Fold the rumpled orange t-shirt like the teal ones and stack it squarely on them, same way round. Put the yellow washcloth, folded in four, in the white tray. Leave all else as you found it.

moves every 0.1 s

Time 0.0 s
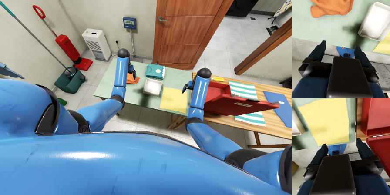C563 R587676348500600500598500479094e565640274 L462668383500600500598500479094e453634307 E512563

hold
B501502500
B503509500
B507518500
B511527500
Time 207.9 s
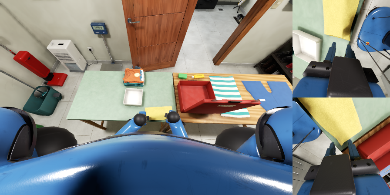C564 R547700305514595528539468587042e561644211 L494698303510594532501532405034e429648231 E500563

R500498504498516504503 L471489508498501499500
R501497504498517504500 L466490508498501499500
R501497504498518504500 L463490509498500498500
R501498504498518504500 L460490509498500498500
R501498505498518504500 L459490510498500499500
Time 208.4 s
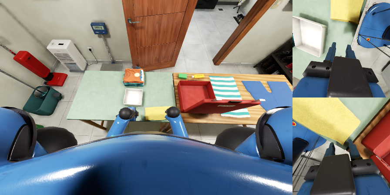C564 R548699307515597520567475570045e558646218 L474692308514595528501528404034e433646220 E500563

R501498505498518504500 L459491511498500499500
R501498505498518505500 L459492511498500499500
R501498505498517505500 L460493511498500499500
R500498505499517504503 L462493511498500499500
R501499504499516503500 L463494511498501498500
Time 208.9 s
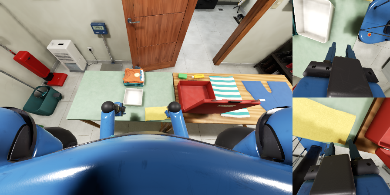C564 R548698310512598513587484546045e555648224 L454688314517595525502525403034e445648222 E500563

R501498504498515504504 L462494512498501497500
R500498504498515504500 L461494514497500496500
R500499504499514503500 L460495515497500496500
R500499504499512503500 L460495515497501496500
R501499503499510503500 L461494515498501496500
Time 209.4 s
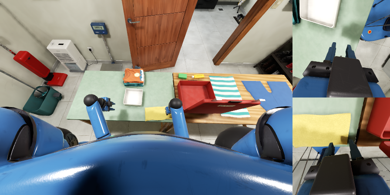C564 R548697312507599507598491518049e554649229 L430684322526595520502520402034e446650240 E500563

R501499502499508502500 L465495513498500497500
R500499502499507501500 L471496510498500498500
R500499501499505501503 L479497507499500498500
R500500500500503501500 L487498505499500499500
L494499502
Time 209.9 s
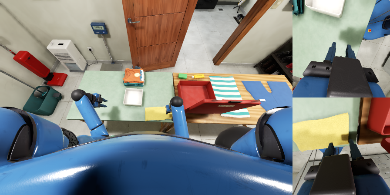C564 R549697313506600505600494507050e553650231 L417682327531593517502517402034e439650252 E500563

L498499501500500500500
hold
hold
hold
hold
B500504500
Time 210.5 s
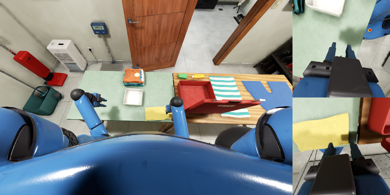C564 R548697313505600505600494506052e553650231 L416682327531594517502517401034e439650253 E500563

B502514500
R499499500 B504527500
B506539500
B507546500
B508548500
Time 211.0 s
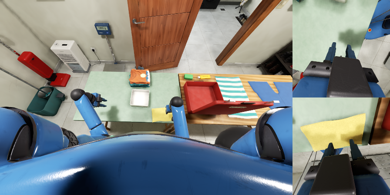C564 R549697313505600505600494506052e556650230 L416682327531594517502517401034e442650252 E500563

B507544500
B505536500
B503523500
B502509500
hold
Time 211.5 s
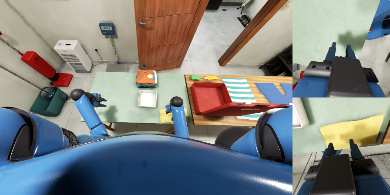C564 R549697313506600505600494506052e554650231 L416682327531593517502517401034e440650253 E500563

R504501500
hold
hold
hold
hold
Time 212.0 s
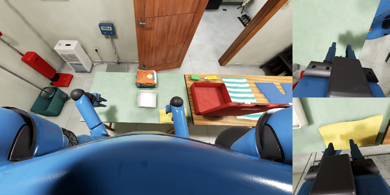C564 R549697313505600505600494506052e554650231 L416682327531594517502517401034e439650253 E500563

hold
hold
hold
hold
hold
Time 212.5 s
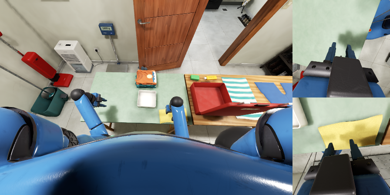C564 R548697313505600505600494506052e553650231 L416682327531594517502517401034e438650253 E500563

hold
hold
R502502500
R505505500
R509508499499500501500
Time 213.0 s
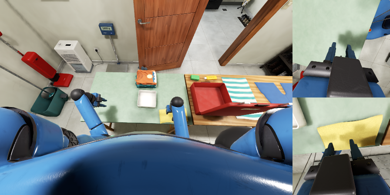C564 R550699313505600505600495506052e553650231 L416682327531594517502517401034e439650253 E500563

R511511499499500502500
R512513500499500502500
R513515499498500501500
R513515500498501501500
R512515500498501502503
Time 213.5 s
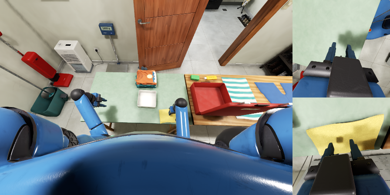C564 R557707313501600501600498505052e551650232 L416682327531594517502517401034e439650253 E500563

R509514500
R506512499499500501500
R503510499
R501510500
R500509500
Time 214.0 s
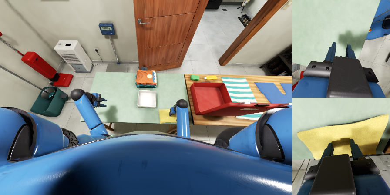C564 R559713312500600500600500505055e551650233 L416682327531594517502517401034e439650253 E500563

R501508500
R501506500
R500504500500500500497
R500502500500500500496
R500502500500500500509
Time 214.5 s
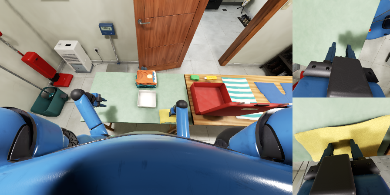C564 R560715313500600500600500505055e551650234 L416682328531594517502517402034e439650253 E500563

hold
hold
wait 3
R500502500500500500492
hold
hold
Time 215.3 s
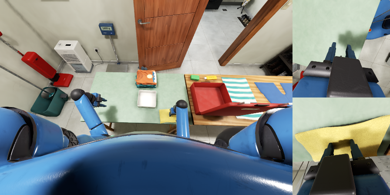C564 R559715313500600500600500505050e551650234 L416682328531594517502517401034e439650253 E500563

hold
hold
hold
R500502499500500500494
hold
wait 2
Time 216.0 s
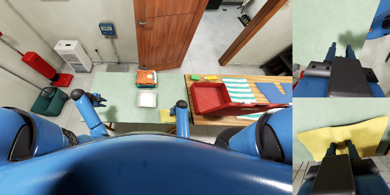C564 R559715313500600501600500505041e551650233 L416682327531594517502517401034e439650253 E500563

R500502499499500500493
hold
hold
hold
R500501500500500500494
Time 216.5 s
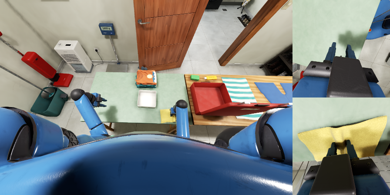C564 R559715313500600500600500505029e551650234 L416682327531594517502517401034e439650253 E500563

hold
R500502499
hold
R500502500500500500493
hold
R500501499
hold
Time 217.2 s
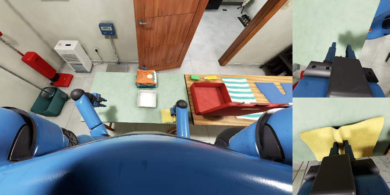C564 R559715313500600500600500505022e551650233 L416682327531594517502517401034e439650253 E500563

R500502500500500501494
hold
hold
hold
R500501499500500500492
hold
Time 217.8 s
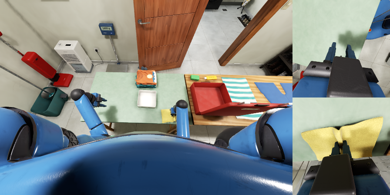C564 R559715313500600500600500506014e551650233 L416682327531594517502517401034e439650253 E500563

hold
hold
hold
R500502500499500500490
hold
R500501499500500500494
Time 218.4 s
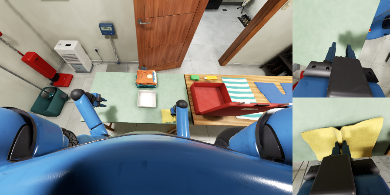C564 R559715313500600500600500506012e551650234 L416682328531594517502517402034e439650253 E500563

R500501499500500500494
R500502500500500500494
hold
hold
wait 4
R500499500
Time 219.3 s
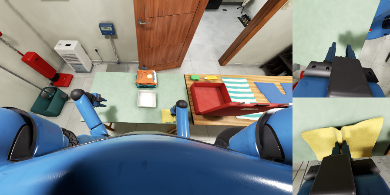C564 R559715313500600500600500506012e551650234 L416682327531594517502517401034e439650253 E500563

R500495500
R501490500
R500486500
R500483500
R500481500
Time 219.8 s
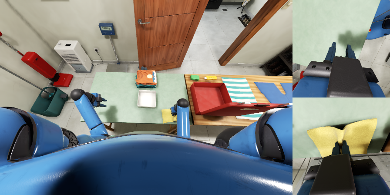C564 R559709313500600500600500506011e551650233 L416682327531594517502517401034e439650253 E500563

R500480501
R500480502
R500481503500501500500
R500481504501501500500
R500479506501501500500
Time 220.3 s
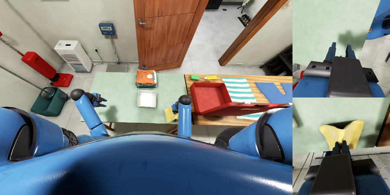C564 R559698314500600501600500505011e551650235 L416682327531594517502517401034e439650253 E500563

R499478507501501500500
R499479508501501500500
R499481509501501500500
R499484510
R498488511501501500500
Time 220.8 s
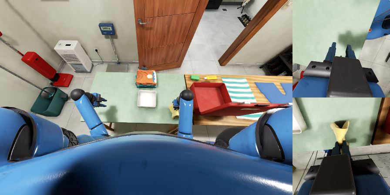C564 R559687319500600503600500503011e551650240 L416682327531594517502517401034e439650253 E500563

R497491512
R496493514500502500500
R494494517499503500500
R491495520499503501500
R489496522499502501500
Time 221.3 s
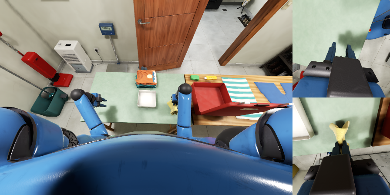C564 R556683327500600502600500499011e552650250 L416682327531594517502517401034e439650253 E500563

R488496523499502500500
R487495524500503500500
R487496524500503500500
R487497523499502500500
R488497521499502500500
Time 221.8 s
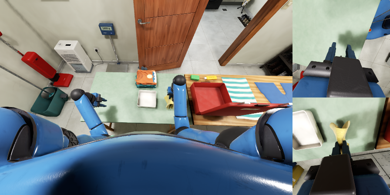C564 R549682341500600500600500495011e551648265 L416682327531594517502517401034e439650253 E500563

R490497518500502501500
R492498515
R494498511500501500500
R496499507
R498499503
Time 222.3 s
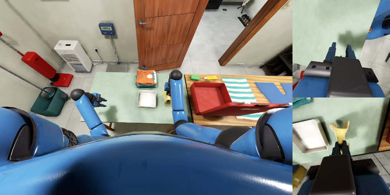C564 R545681348500600500600500493011e550646272 L416682327531594517502517401034e439650253 E500563

hold
hold
hold
hold
hold
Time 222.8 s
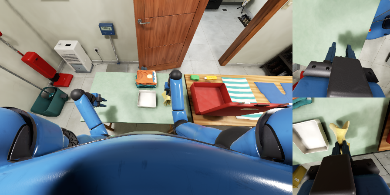C564 R545681348500600500600500493011e550646272 L416682327531594517502517401034e439650253 E500563

hold
hold
hold
hold
hold
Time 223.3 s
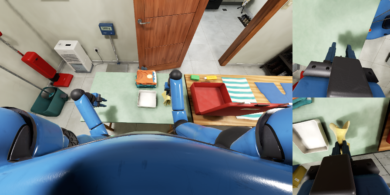C564 R545681348500600500600500493011e550646272 L416682327531594517502517401034e439650253 E500563

hold
hold
hold
R495500500
R490500500
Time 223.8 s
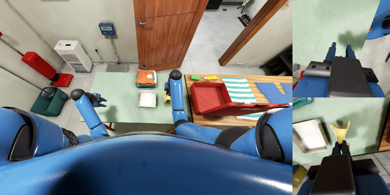C564 R544681348500600500600500493011e550646272 L416682327531594517502517401034e439650253 E500563

R483500501
R477500501
R471501501
R468501501
R467501501
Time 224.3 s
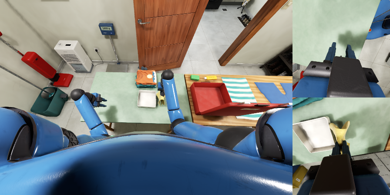C564 R532681349500600500600500493011e546645274 L416682327531594517502517401034e439650253 E500563

R467501501
R470502501
R473503501
R477504502500500500500
R480505501500500499500
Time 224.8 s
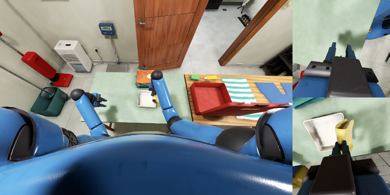C564 R515683350501600500600499493011e540644277 L416682327531594517502517401034e439650253 E500563

R482507501500500498500
R483509501500501498500
R484511501500500498500
R485512501500500498500
R486513501500500498500
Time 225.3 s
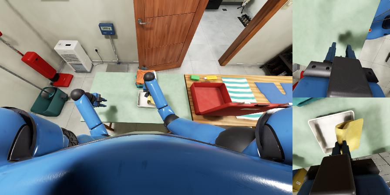C564 R505689350505600499600495492011e536642279 L416682327531594517502517401034e439650253 E500563

R488514501500500497500
R489515501500500497500
R489516501500500498500
R490516500500500497500
R491515500500500497500
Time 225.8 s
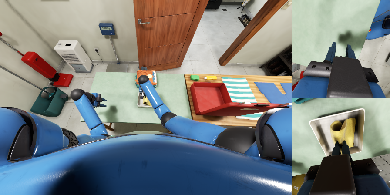C564 R499698351511599499599489492011e531640282 L416682327531594517502517401034e439650253 E500563

R495509500
R499502500
hold
hold
R501497500500500498500
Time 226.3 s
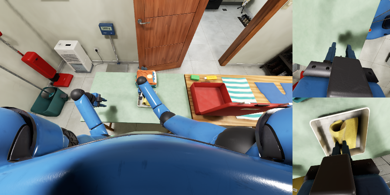C564 R497700351512599499599488492011e530639282 L416682327531594517502517401034e439650253 E500563

R501493500500500497500
R502488500500500496500
R504485499499500494500
R505484499499500493500
R505485500500500493500
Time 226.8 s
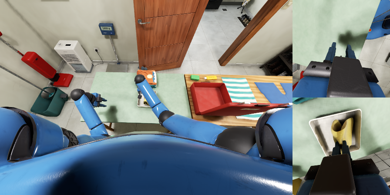C564 R499693351521598498598479493011e528638283 L416682327531594517502517401034e439650253 E500563

R507487500500500493500
R509489499499500494500
R511490499499500494500
R513491499500500494500
R514493498500500494500
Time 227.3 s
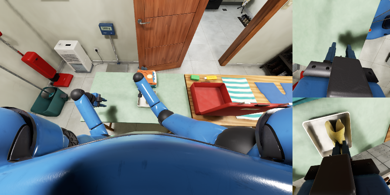C564 R504687351532595498595468493010e527638284 L416682327531594517502517401034e439650253 E500563

R514495498499500494500
R512497499499500495500
R511499499500500496500
R511500499500500497500
R511500500500500497500
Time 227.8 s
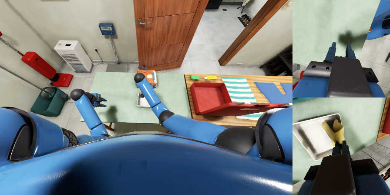C564 R511686350540592497592460493010e529638283 L416682327531594517502517401034e439650253 E500563

R510499500500500497500
R508500499500500497500
R506500499
R504500499500500499500
R502500500500500499500
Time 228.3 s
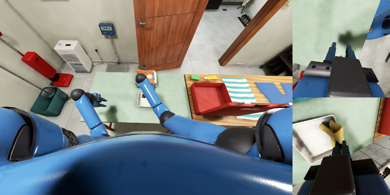C564 R515686350543590497590457493010e530639282 L416682327531594517502517401034e439650253 E500563

hold
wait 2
R500499499
hold
hold
R500497500501500502500
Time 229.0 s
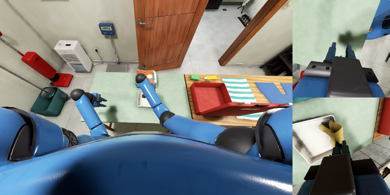C564 R515686350544590497590456493010e530639282 L416682327531594517502517401034e439650253 E500563

R501493500502500505500
R502489500504499508500
R503486500506499510500
R503487499506499510500
R504489499506499510500
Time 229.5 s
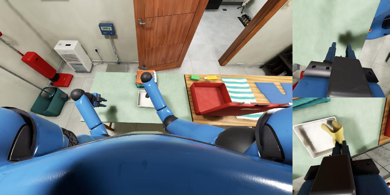C564 R516680350528596507596473492010e535642277 L416682327531594517502517401034e439650253 E500563

R508492499504499508500
R512495499502500506500
R517496499501500505500
R521496498500500505500
R523497498500500504500
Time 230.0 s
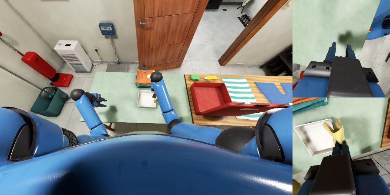C564 R525677349517598510598484491010e541645272 L416682327531594517502517401034e439650253 E500563

R523497498501499504500
R520498499501499504500
R516500499501500504500
R512503499499500502500
R510508499498500500500
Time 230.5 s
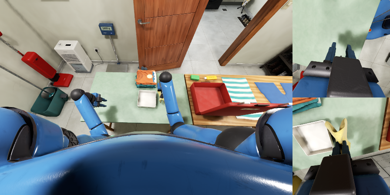C564 R535678348511599510599490492010e546647269 L416682327531594517502517401034e439650253 E500563

R509513500497501499500
R508516500497501498500
R505515500497500498500
R503514499497500498500
R499510500498500498500
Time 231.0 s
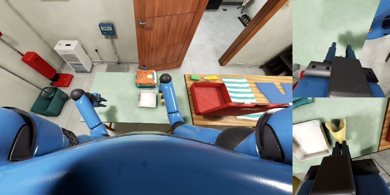C564 R538686348515599504599486492010e546647270 L416682327531594517502517401034e439650253 E500563

R494506500498500497500
R488504501498500497500
R483504501498500497500
R480504501498500497500
R479503501498500497500
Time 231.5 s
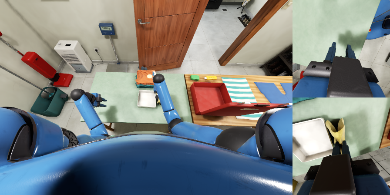C564 R529689349521598500598479493010e543645273 L416682327531594517502517401034e439650253 E500563

R480503502499501497500
R481505501499501497500
R483506501499500497500
R485507501499499496500
R485508501500500496500
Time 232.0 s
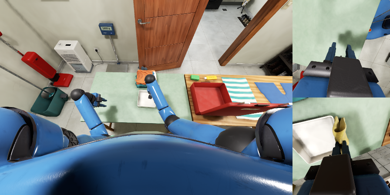C564 R520692350528596498596472493010e537643278 L416682327531594517502517401034e439650253 E500563

R485509500500500497500
R486509501500500497500
R487509501500500497500
R487510500500500498500
R487509501500500499500
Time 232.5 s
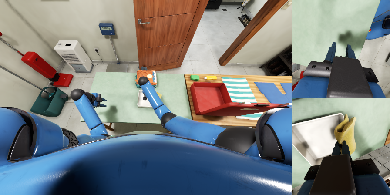C564 R512698350533594498594467492010e532640281 L416682327531594517502517401034e439650253 E500563

R488509501
R488509501500500500500
R488509501500500499500
R489509500
R488508501500500501500
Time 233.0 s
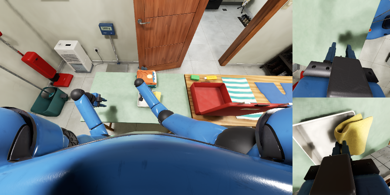C564 R506703350534594497594466493010e527637284 L416682327531594517502517401034e439650253 E500563

R488508501500500503500
R488507500500500503500
R489507500500500503500
R491506500
R494504501501500502500
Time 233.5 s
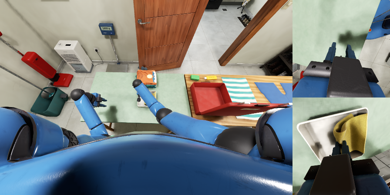C564 R500707351530595497595470493010e525635286 L416682327531594517502517401034e439650253 E500563

hold
hold
hold
R498501500500500501500
R495502500
R493502500500500502500
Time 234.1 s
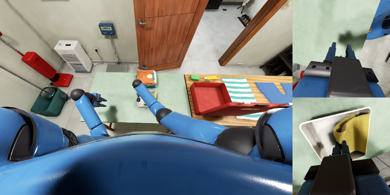C564 R499707351528596498596471492010e524635287 L416682327531594517502517401034e439650253 E500563

R491502500500500503500
R490503500500500503500
R491503501500500503500
R492503501500499503500
R492503500500499503500
